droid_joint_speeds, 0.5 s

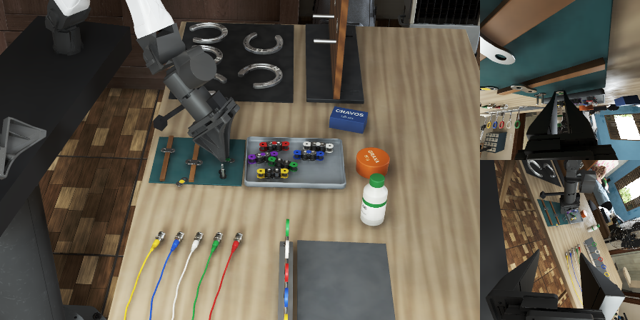R joints -17 -78 164 51 45 98, 218 -192 195, 67 53 -52, 72 -33 61, 75. L joints 32 35 112 -10 103 14, 490 66 16, 69 -15 -71, 21 98 0, 13. Camera 835 -1192 1004, -19 77 -61, 97 24 0

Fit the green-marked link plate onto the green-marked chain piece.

[0.00, 0.00, 0.00, 0.00, 0.00, 0.00, 0.00, -0.03, -0.01, -0.11, 0.18, -0.05, -0.05, 0.86]
